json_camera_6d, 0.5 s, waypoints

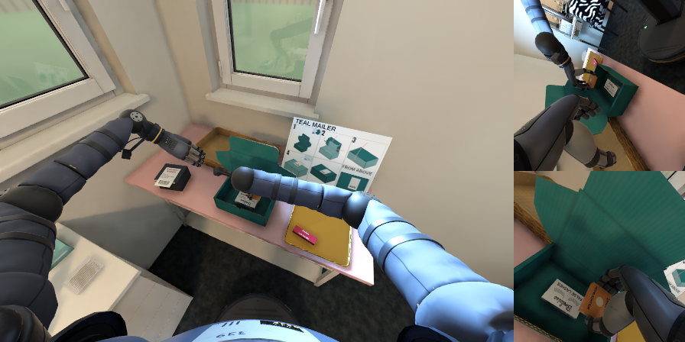R -10 80 698, 0 68 74, 37 -68 63, 53, tips 15 13 124, 21 81 125, 4 81 125, -12 81 122, -27 78 109. L -267 -49 689, 19 24 95, -85 -44 28, 76, tips 15 -2 124, 21 -92 126, 4 -92 125, -12 -93 122, -27 -94 107. Base. Head 2 48. Camera 1461, 0 -67 -74
{"right": {"position": [-0.010, 0.080, 0.698], "rotation": [-0.927, -0.273, 0.256, 0.374, -0.684, 0.626], "gripper": 0.053, "thumb": [0.015, 0.013, 0.124], "index": [0.021, 0.081, 0.125], "middle": [0.004, 0.081, 0.125], "ring": [-0.012, 0.081, 0.122], "little": [-0.027, 0.078, 0.109]}, "left": {"position": [-0.267, -0.049, 0.689], "rotation": [-0.485, 0.866, -0.121, -0.855, -0.440, 0.276], "gripper": 0.076, "thumb": [0.015, -0.002, 0.124], "index": [0.021, -0.092, 0.126], "middle": [0.004, -0.092, 0.125], "ring": [-0.012, -0.093, 0.122], "little": [-0.027, -0.094, 0.107]}, "base": [0.000, 0.000, 0.000], "head": [0.034, 0.838]}

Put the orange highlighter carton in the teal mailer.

{"right": {"position": [-0.048, 0.064, 0.715], "rotation": [-0.927, -0.276, 0.252, 0.374, -0.687, 0.623], "gripper": 0.039, "thumb": [0.015, 0.027, 0.123], "index": [0.021, 0.072, 0.124], "middle": [0.004, 0.076, 0.124], "ring": [-0.013, 0.079, 0.121], "little": [-0.027, 0.078, 0.109]}, "left": {"position": [-0.266, -0.049, 0.688], "rotation": [-0.478, 0.870, -0.120, -0.857, -0.433, 0.279], "gripper": 0.076, "thumb": [0.015, -0.002, 0.124], "index": [0.021, -0.093, 0.125], "middle": [0.004, -0.092, 0.125], "ring": [-0.012, -0.093, 0.122], "little": [-0.027, -0.094, 0.107]}, "base": [0.000, 0.000, -0.001], "head": [0.036, 0.837]}
